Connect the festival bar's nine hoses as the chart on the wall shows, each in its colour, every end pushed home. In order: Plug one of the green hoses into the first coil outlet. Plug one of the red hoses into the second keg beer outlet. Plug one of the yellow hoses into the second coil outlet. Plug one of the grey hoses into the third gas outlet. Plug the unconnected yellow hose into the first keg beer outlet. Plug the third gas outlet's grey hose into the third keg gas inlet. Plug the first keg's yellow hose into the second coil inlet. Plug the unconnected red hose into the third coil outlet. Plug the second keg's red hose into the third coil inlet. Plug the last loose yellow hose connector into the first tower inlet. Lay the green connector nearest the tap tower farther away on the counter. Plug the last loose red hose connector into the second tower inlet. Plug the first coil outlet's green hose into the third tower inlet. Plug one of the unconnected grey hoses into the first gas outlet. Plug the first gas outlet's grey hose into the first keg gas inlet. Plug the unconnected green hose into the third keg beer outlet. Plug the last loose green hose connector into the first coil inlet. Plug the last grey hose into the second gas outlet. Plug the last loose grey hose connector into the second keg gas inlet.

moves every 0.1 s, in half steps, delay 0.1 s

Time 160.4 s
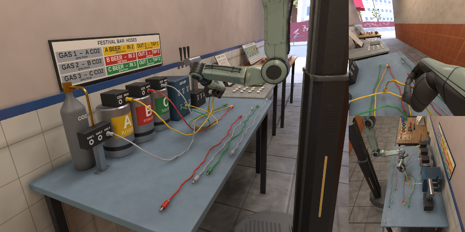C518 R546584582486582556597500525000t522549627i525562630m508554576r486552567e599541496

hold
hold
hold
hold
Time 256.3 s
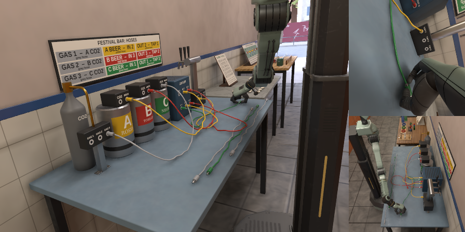C518 R610627686512586549404497529009t522536628i524574630m508555575r487552567e613558572

Rt500501501m500498514r500497513
Rt500503500i500498500r500497512
R500498500t501507498i501494498m500499508r500499506
R500492500t502510496i502490496m500500497r500500497
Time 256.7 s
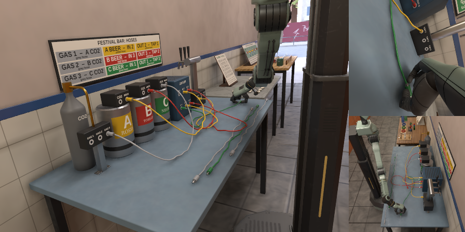C518 R610627686512586549404497529009t522536628i524576630m508552586r487548577e613558572

R500482500t500499501i499502501m500500502r500500502
R499472498i499505502m500500503
R494464492i499506502m500500503
R490460483500500503500i500502501m500500501r500500501
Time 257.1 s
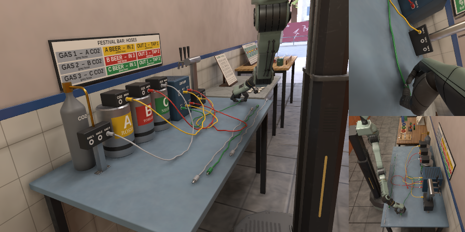C518 R610624686512586549404497529006t522538628i524574630m508552588r487548579e613559571

R482456468498500501500
R476454456497498502500i500499500
R470456445495496503500
R464460432494494502500
